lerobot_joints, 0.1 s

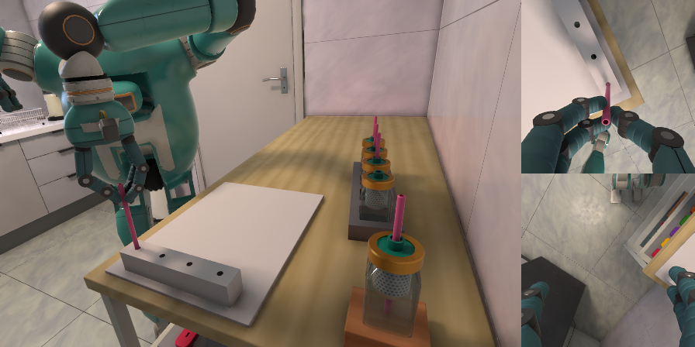R joints 133 75 -99 115 120 -84 -29, 395 -193 302, 0 0 -100, 0 100 0, 126, tips 0 -75 146, 12 74 147, -12 74 147. L joints 108 38 -89 79 -77 79 -9, 525 46 153, 0 0 -100, 34 -94 0, 0, tips 0 7 145, 12 -9 146, -12 -4 145. Torso joints 467. Base. Camera 981 178 337, -90 20 -38, 25 96 -8
{"right_j1.pos": 132.6, "right_j2.pos": 75.1, "right_j3.pos": -99.4, "right_j4.pos": 114.8, "right_j5.pos": 120.0, "right_j6.pos": -83.7, "right_j7.pos": -29.0, "right_grip.pos": 100, "right_thumb_x.pos": 0.0, "right_thumb_y.pos": -74.9, "right_thumb_z.pos": 145.6, "right_index_x.pos": 11.5, "right_index_y.pos": 73.6, "right_index_z.pos": 146.7, "right_middle_x.pos": -11.5, "right_middle_y.pos": 73.6, "right_middle_z.pos": 146.7, "left_j1.pos": 108.1, "left_j2.pos": 38.1, "left_j3.pos": -89.1, "left_j4.pos": 78.8, "left_j5.pos": -76.7, "left_j6.pos": 79.4, "left_j7.pos": -8.7, "left_grip.pos": 0, "left_thumb_x.pos": 0.0, "left_thumb_y.pos": 7.5, "left_thumb_z.pos": 144.9, "left_index_x.pos": 11.5, "left_index_y.pos": -9.3, "left_index_z.pos": 146.4, "left_middle_x.pos": -11.5, "left_middle_y.pos": -3.7, "left_middle_z.pos": 144.8, "t1.pos": 466.8, "forward.pos": 0.0, "left.pos": 0.0, "turn_left.pos": 0.0}

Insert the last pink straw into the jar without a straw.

{"right_j1.pos": 132.6, "right_j2.pos": 75.1, "right_j3.pos": -99.4, "right_j4.pos": 114.8, "right_j5.pos": 120.0, "right_j6.pos": -83.7, "right_j7.pos": -29.0, "right_grip.pos": 100, "right_thumb_x.pos": 0.0, "right_thumb_y.pos": -74.9, "right_thumb_z.pos": 145.6, "right_index_x.pos": 11.5, "right_index_y.pos": 73.6, "right_index_z.pos": 146.8, "right_middle_x.pos": -11.5, "right_middle_y.pos": 73.6, "right_middle_z.pos": 146.8, "left_j1.pos": 108.7, "left_j2.pos": 38.4, "left_j3.pos": -88.7, "left_j4.pos": 78.8, "left_j5.pos": -76.3, "left_j6.pos": 80.1, "left_j7.pos": -8.8, "left_grip.pos": 0, "left_thumb_x.pos": 0.0, "left_thumb_y.pos": 2.5, "left_thumb_z.pos": 142.8, "left_index_x.pos": 11.5, "left_index_y.pos": -2.2, "left_index_z.pos": 144.4, "left_middle_x.pos": -11.5, "left_middle_y.pos": -2.3, "left_middle_z.pos": 144.1, "t1.pos": 466.8, "forward.pos": -0.1, "left.pos": 0.0, "turn_left.pos": 0.0}
